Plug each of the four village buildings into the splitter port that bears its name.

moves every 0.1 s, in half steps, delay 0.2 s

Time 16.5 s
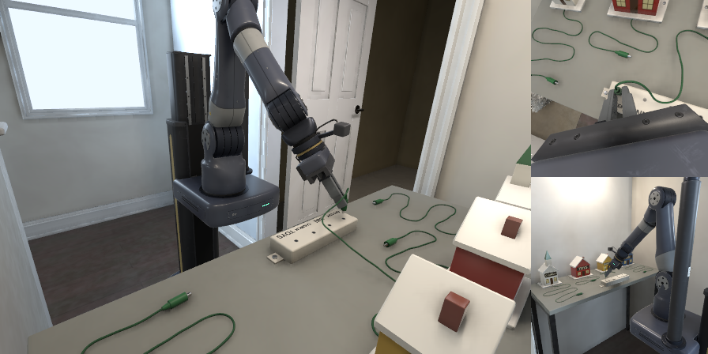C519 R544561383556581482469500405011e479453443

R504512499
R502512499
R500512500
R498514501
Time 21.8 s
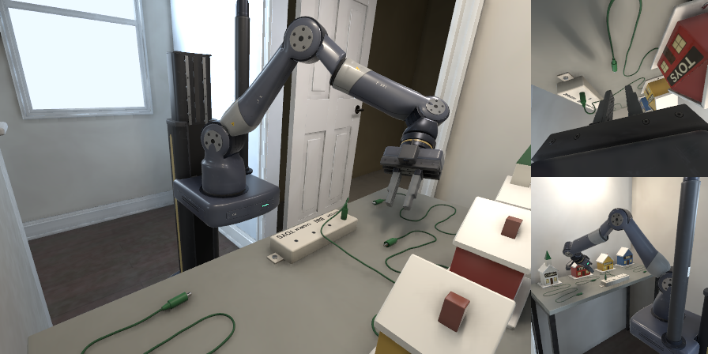C519 R569559374454571446570491429023e524475436

R496534498500514513500
R495520496
hold
hold
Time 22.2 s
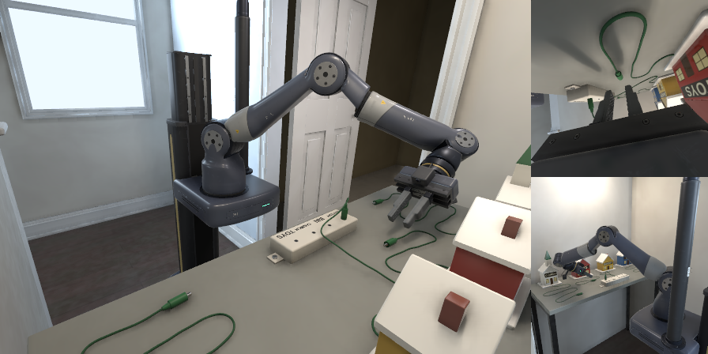C519 R570567374434559455557500418023e539494431

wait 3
R496498501
hold
hold
R491506492
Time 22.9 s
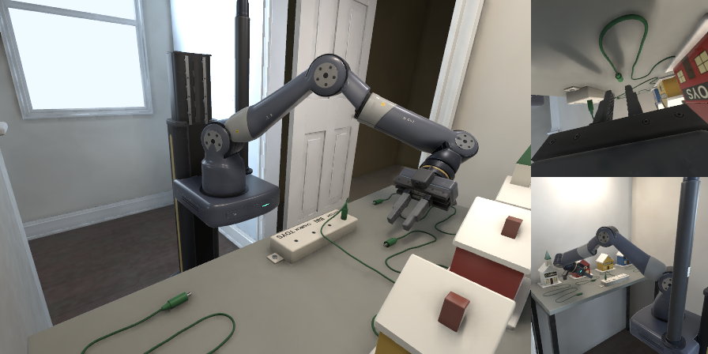C519 R570567373434560454557500418023e539495430

R486514485
R482520484
R483522485
R487522490
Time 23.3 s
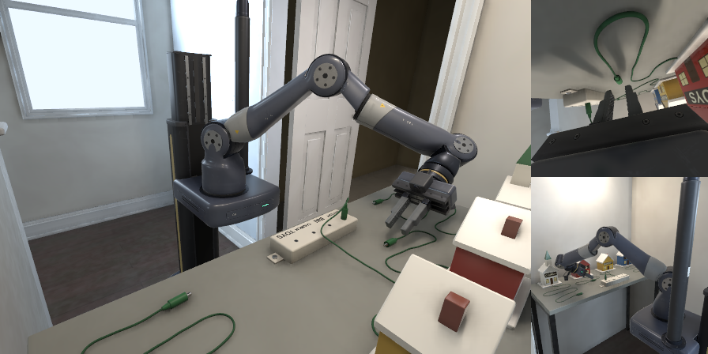C519 R568570371434560455557500418023e539495429

R492518496
R496512501
R497506500
R497502500
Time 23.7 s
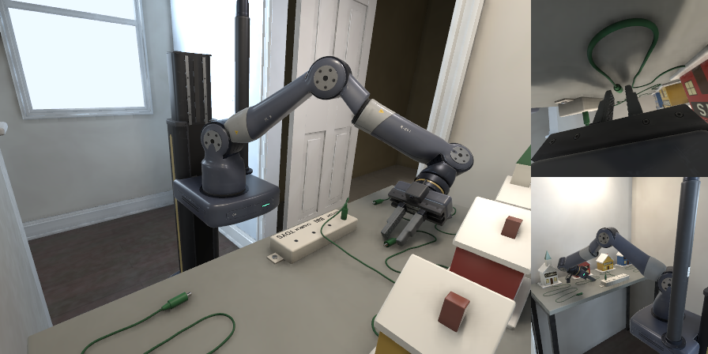C519 R566574369434560454557500418023e539496428

hold
hold
R498500501
R498504501
hold
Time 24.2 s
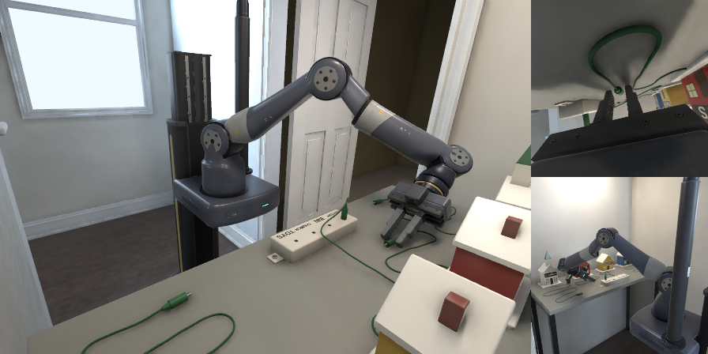C519 R566575369434560454557500418023e539497427

R497502500500498500500
hold
hold
R497500500
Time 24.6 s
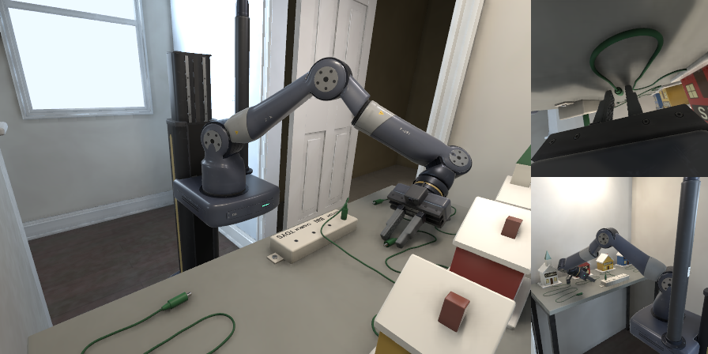C519 R566575370434559454557500418023e539497428

R497500500502500499477
hold
hold
hold
R497498500
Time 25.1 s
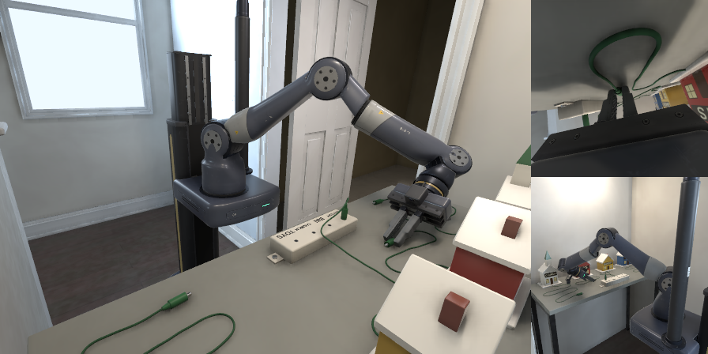C519 R566575369434560454558500418012e539497428

R498484497499502498500
R498468491494502492500
R494450479486504475500
R487442467480506458500
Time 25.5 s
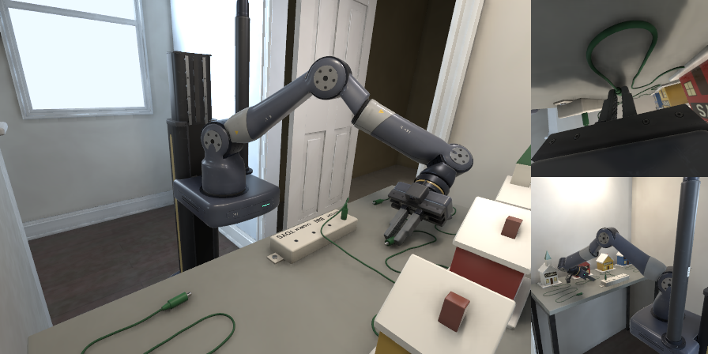C519 R566573369435560454557498418011e539496427

R480444458474510444500
R474454454472514441500
R469462453473520440500
R463468455478524439500
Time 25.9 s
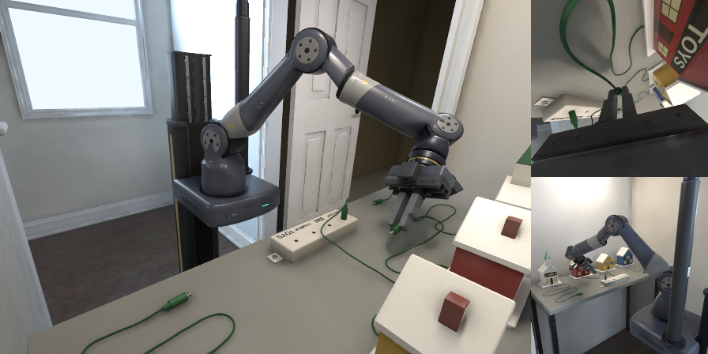C519 R563562361454570446546467418011e528482429

R456474460480526439500
R453478466480530439500
R449480471484534441500
R447482478487536441500
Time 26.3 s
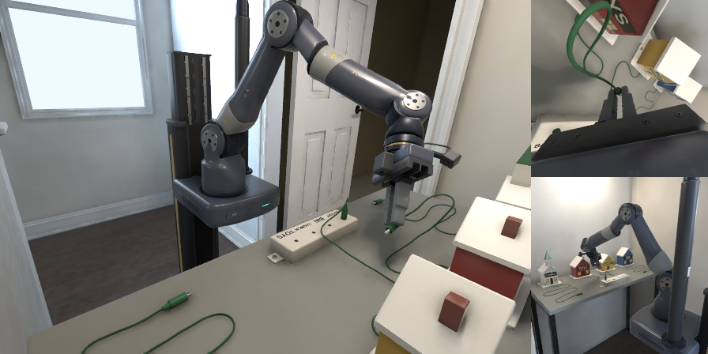C519 R555556351477576439507439421011e512469430

R443486486489538443500
R441490493493540445500
R440494501497542447500
R436496509497546447500
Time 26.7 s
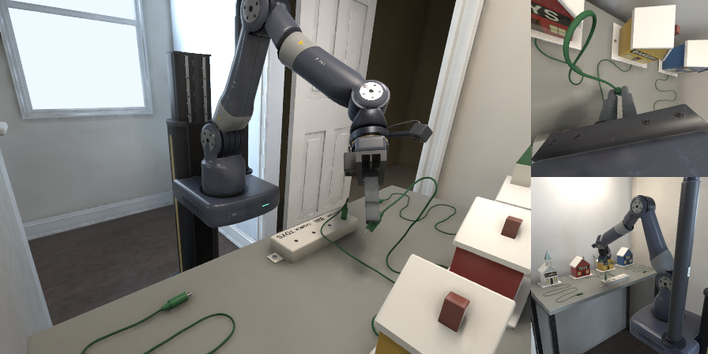C519 R543552347494576436459439432011e498461433

R435498518499548447500
R438502525502548450500
R441508531504550454500
R443514537506552455500
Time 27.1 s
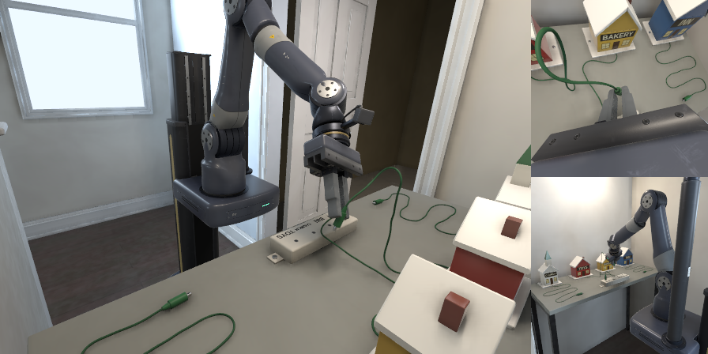C519 R530552349502576435418464455011e487456438

R450522539506552459500
R457528536510548467500
R473530524509532483500
R487526513506514495500
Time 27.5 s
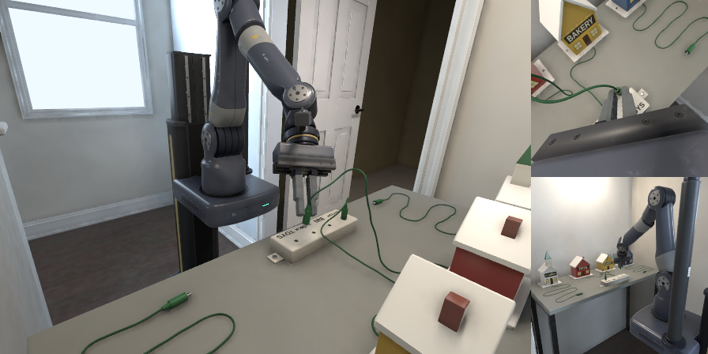C519 R518556357503578437401495490011e480453444

R495516506
R497506502501500502500
hold
hold
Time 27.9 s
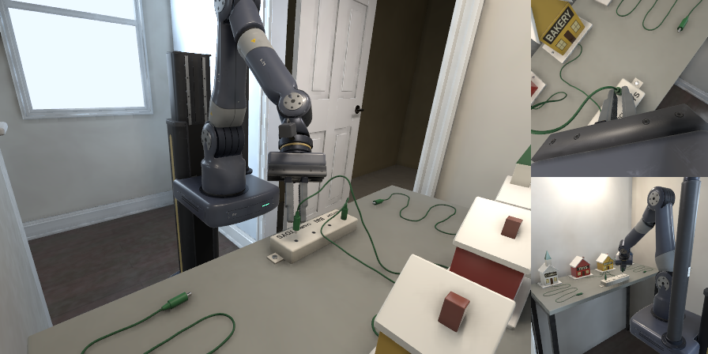C519 R515560360500580440400500500011e480453443

R500498500
hold
hold
hold
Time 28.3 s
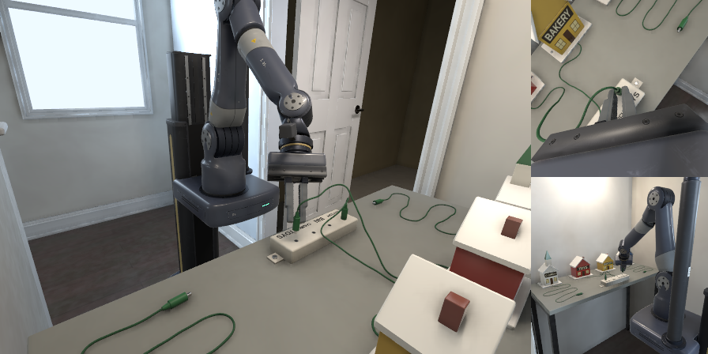C519 R515561360500580440400499500011e480454443

R500506497
R502514496
R503514498
R502512499
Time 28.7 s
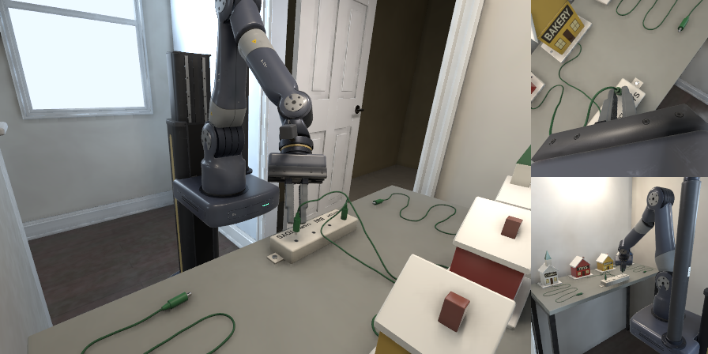C519 R516562360500580440400499500011e481454443

R498514501
R498516501
R498514501
R500516500
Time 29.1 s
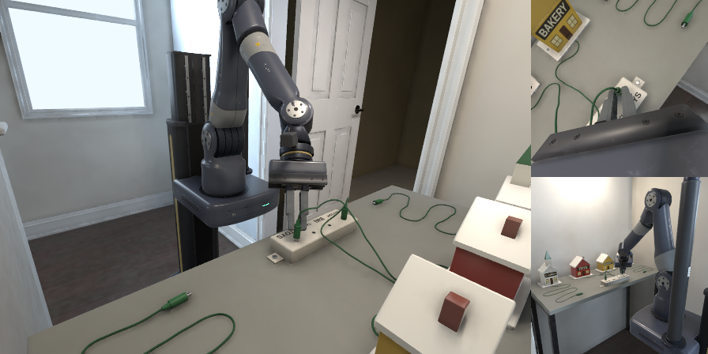C519 R516565359499580440400499500011e483455440

R500518500502500499500
R500516500
hold
hold
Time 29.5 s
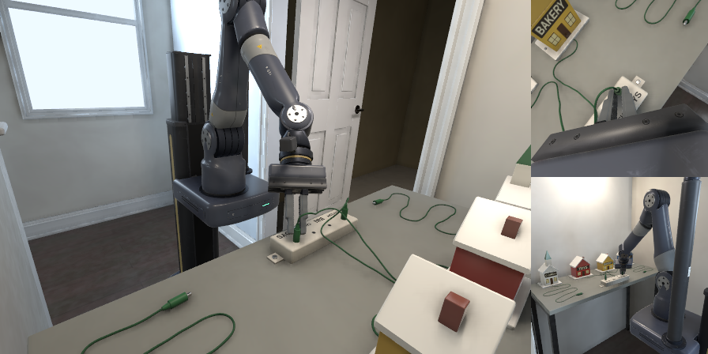C519 R516566359500579439400500500011e484455439

hold
hold
R500506500
R500498500
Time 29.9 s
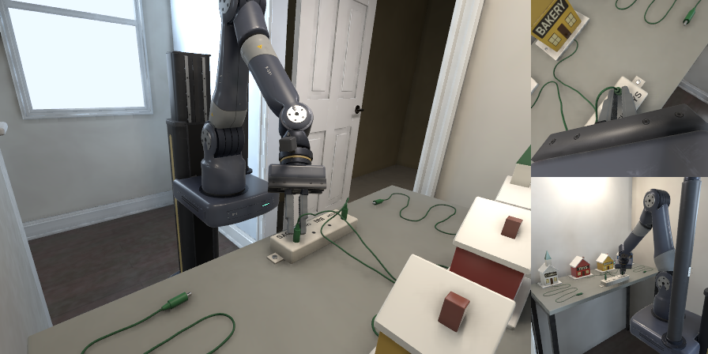C519 R516566359500579439400500500011e484455439

R500496500
hold
hold
hold
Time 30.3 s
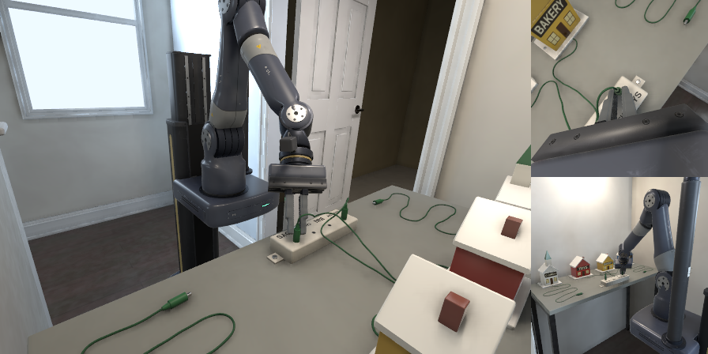C519 R516566359500580440400500500011e483455439

R498500501
hold
hold
hold
R500500500500500500512
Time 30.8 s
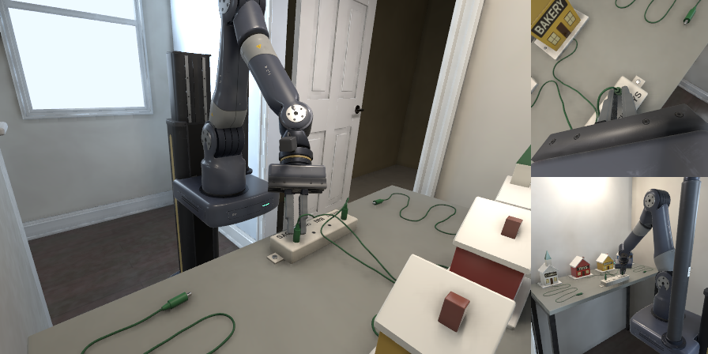C519 R516566359500580440400500500011e483455439

hold
hold
hold
hold
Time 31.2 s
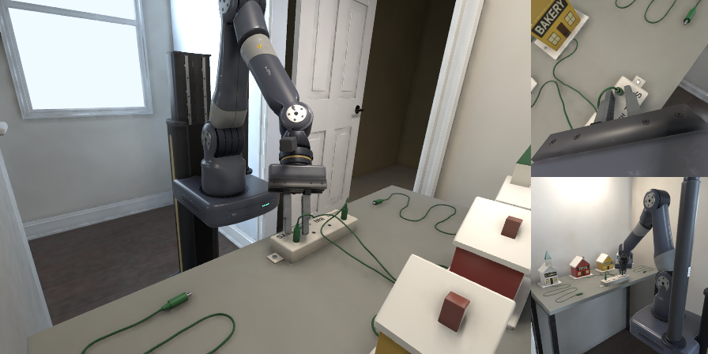C519 R516566359500580440400500500023e484455439

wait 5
R499492516499498498500
R502480532497492502500
R509464544496478518500
R517452550497466538500
R529450553498458550500
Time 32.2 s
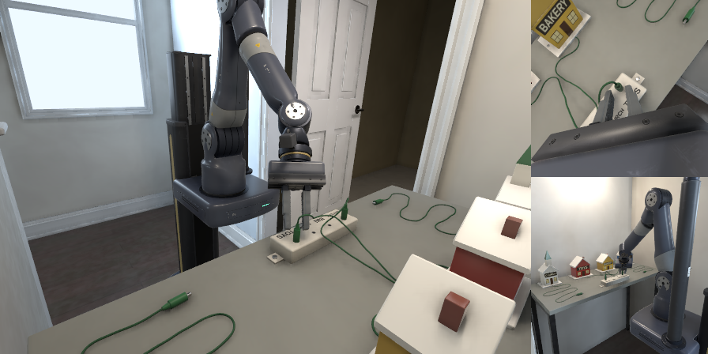C519 R516564363501579439400499497023e482454442

R542454554502452554500
R550464555507450555500
R557472557510452555500
R564480556513452556500
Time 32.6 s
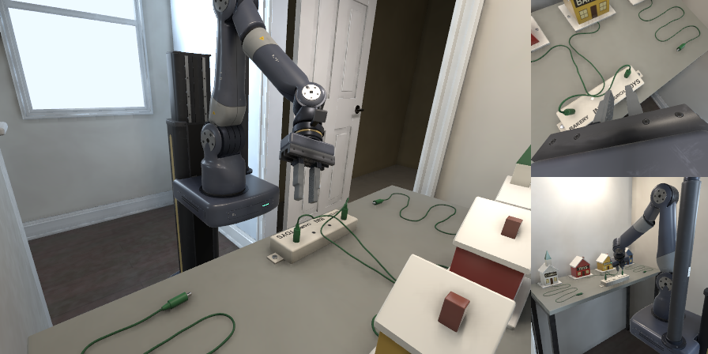C519 R523554374493578437412466468023e478452451

R570486557516452556500
R571492559517456555500
R576498562519456556500
R579506563521456557500
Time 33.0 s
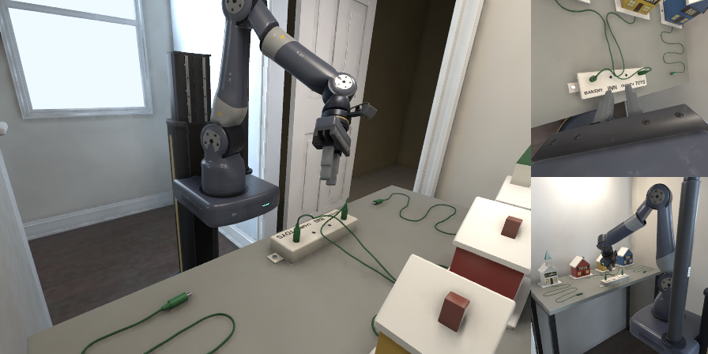C519 R537549387482578440450441437023e486453452

R579514563524460557500
R580520564527462558500
R580528564531462557500
R579536563536466556500
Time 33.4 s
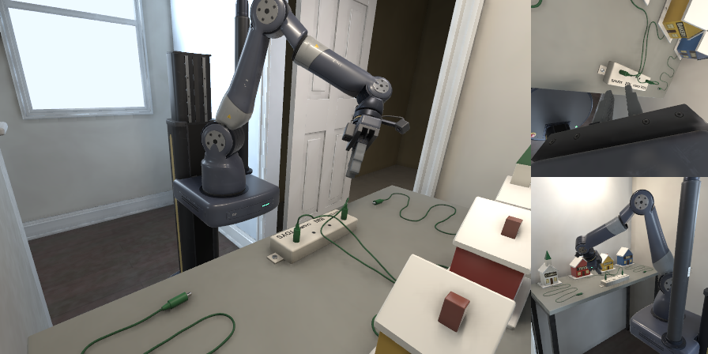C519 R554550401467576445500442419023e505460451

R575546561537470555500
R563554552538474552500
R550558542534478544500
R531550524521488527500
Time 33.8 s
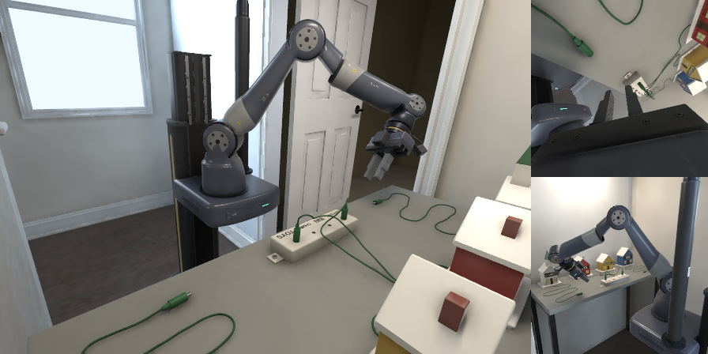C519 R572558415448571453542474413023e529476453

R514538512509496511500
R502518503502498503500
hold
R497498500499500498500
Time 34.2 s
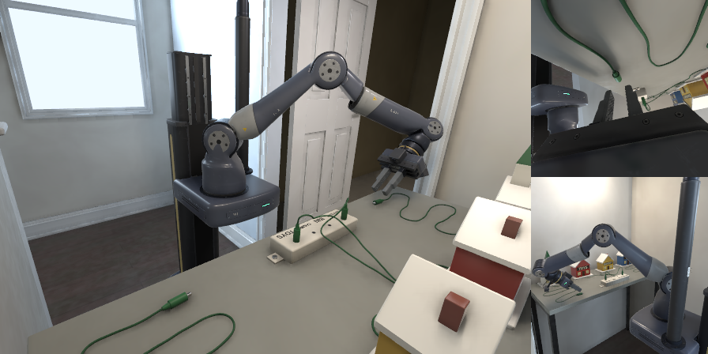C519 R580569422436565459554500416023e543492453

hold
R499500498
R499510496
R499518493499502498500
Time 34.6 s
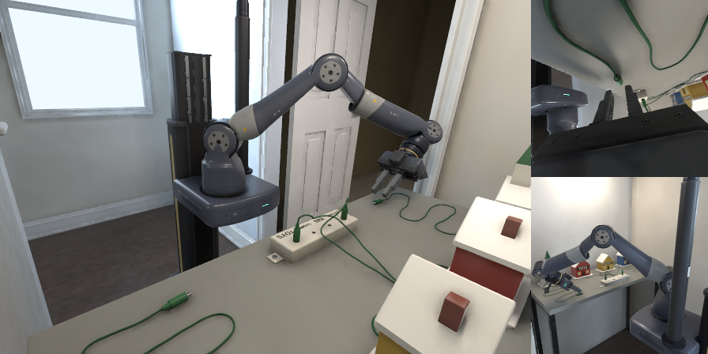C519 R580570422436565459554500416023e543492454

R498522494
R498520497
R497514500
R498508501
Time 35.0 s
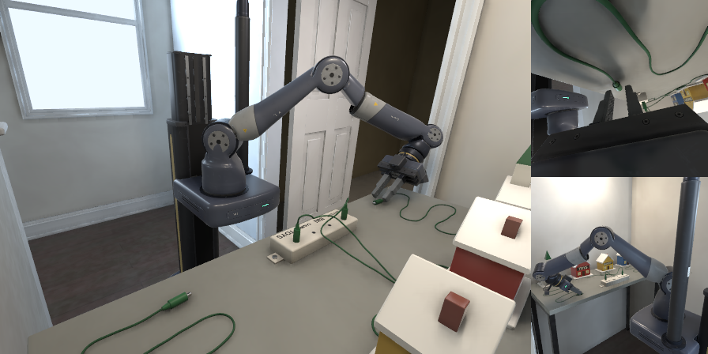C519 R581574421436565459553499415023e544494453

R498504501
hold
hold
hold
R497500500502500499477
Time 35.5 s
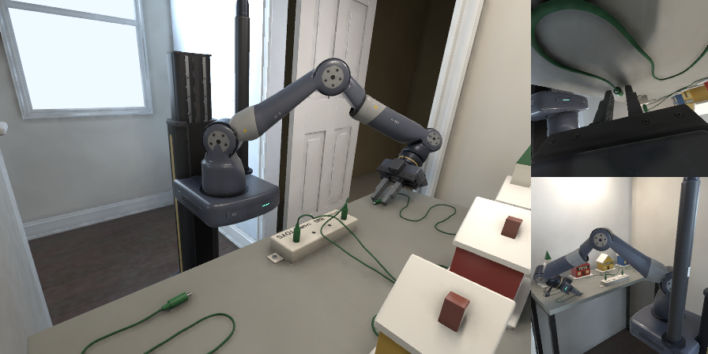C519 R580576421436565459553499415023e545495453

hold
R499500498
hold
R499498498499500498500
R501484494499502496500
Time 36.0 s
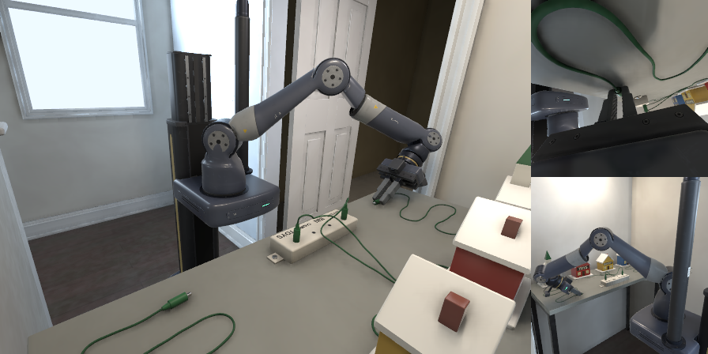C519 R580576421436565460553500415011e545495453

R503466485498504491500
R504446459491510482500
R503436432482518471500
R496440407475526461500
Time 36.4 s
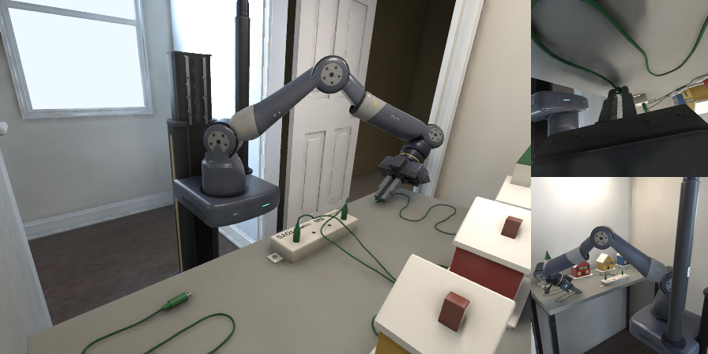C519 R581572419438567460552497415011e543493452

R491452391470532458500
R483460381467536457500
R476468382465536459500
R468472381462538458500
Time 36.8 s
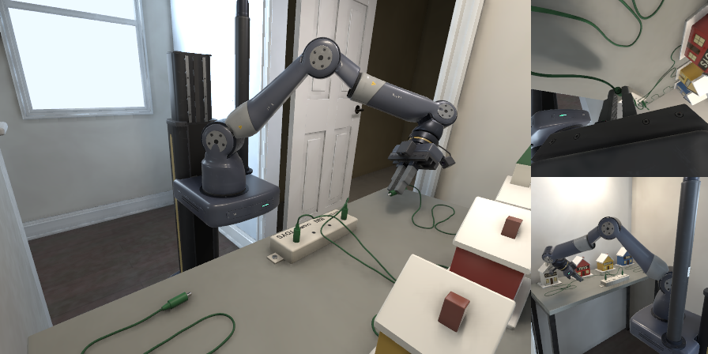C519 R581560400449575458530470410011e535483444

R459474382462540458500
R450478390463540455500
R437478397462538454500
R424478412462538451500
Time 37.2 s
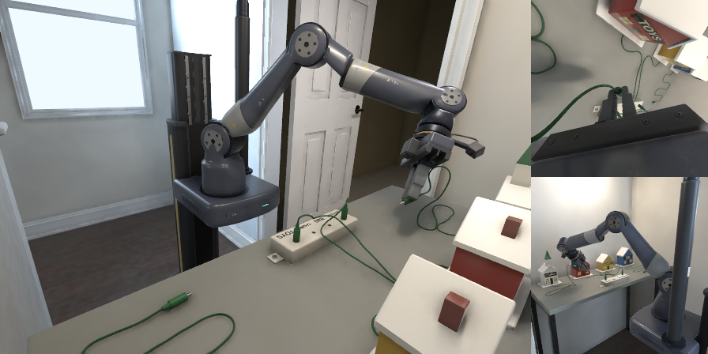C519 R574554373460577450490443419011e526477435

R413478431462538448500
R402478459464536444500
R397478489470534442500
R396482520478530439500
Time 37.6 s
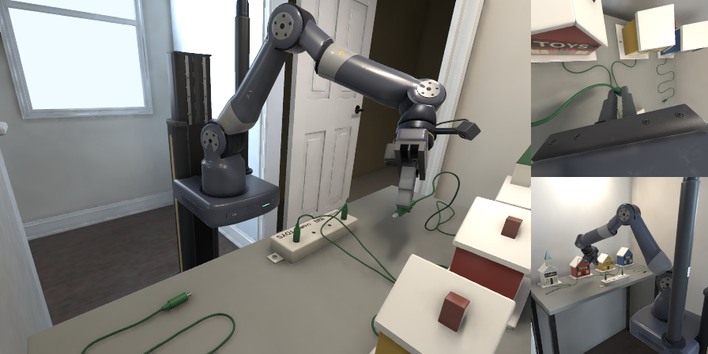C519 R558549353472573438446435447011e512468432

R402492546483526440500
R407504570490522439500
R417520580498520438500
R435546573507520447500
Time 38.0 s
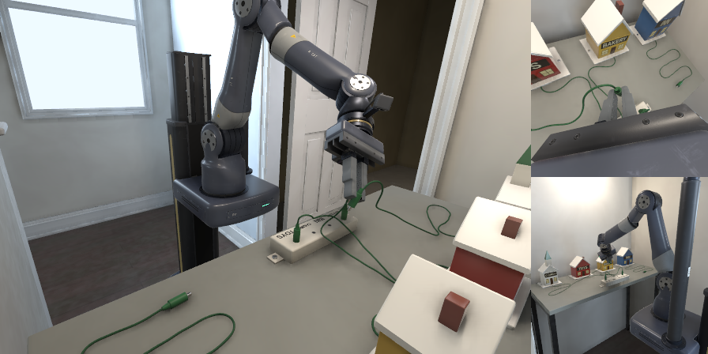C519 R536546356490570429412460474011e490456442

R456566557515520458500
R479564529515512481500
R496548508512504499500
R502526499
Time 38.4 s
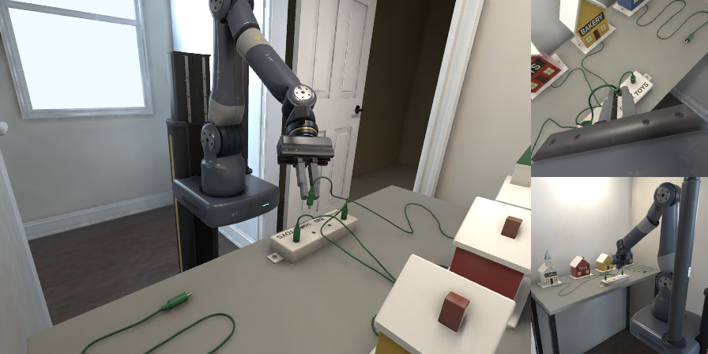C519 R522554371508572431401499488011e475452453

hold
hold
hold
hold
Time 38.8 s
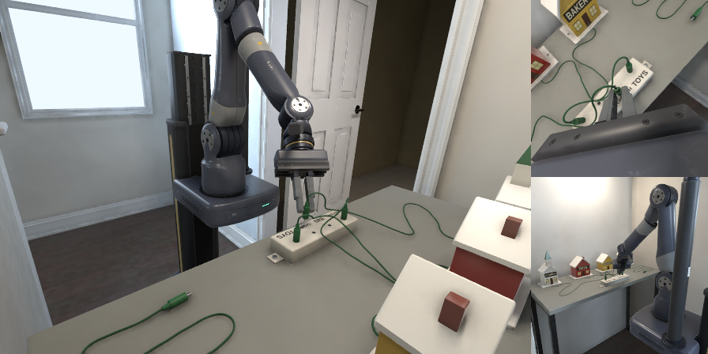C519 R522561372507576435401500489011e479452449

R502506496
R505512491
R511512484
R514508482
R512504483
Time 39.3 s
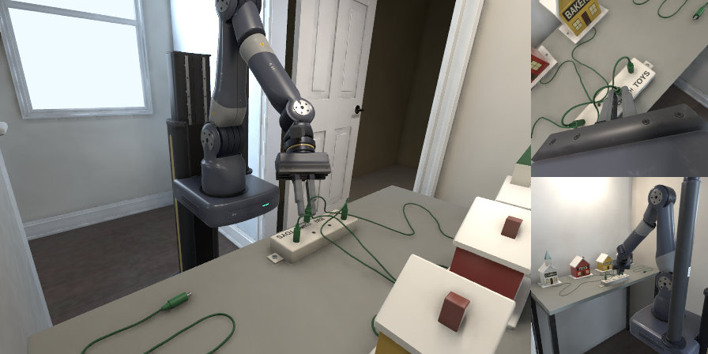C519 R523563371507576435401500489011e480453448

R511500484
R505502491
hold
R500506500
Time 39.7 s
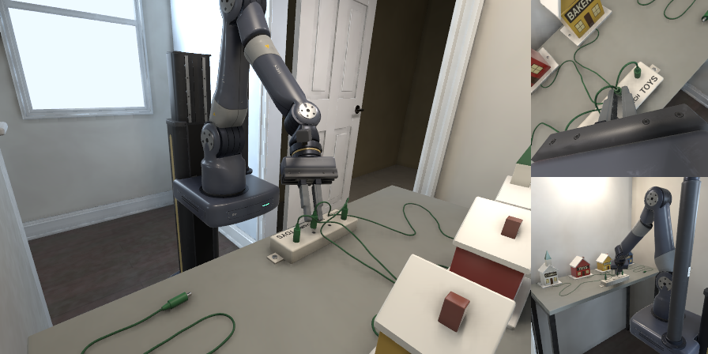C519 R525564367507576435401500489011e484454444

R498510501
R498514501
R498518501
R498520501
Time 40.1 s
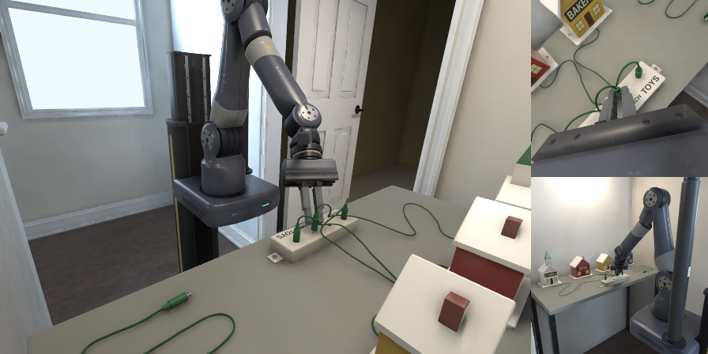C519 R526565367507575435401500489011e485454443

R498520501
R498520501
hold
hold
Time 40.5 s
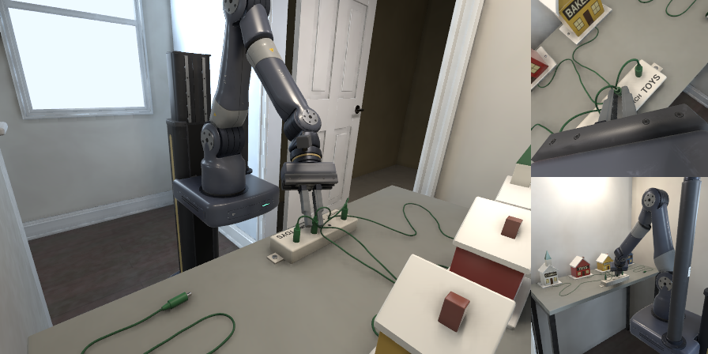C519 R526567367507574434401500489011e486455442

R498504501
R498498501
hold
R498496501
hold
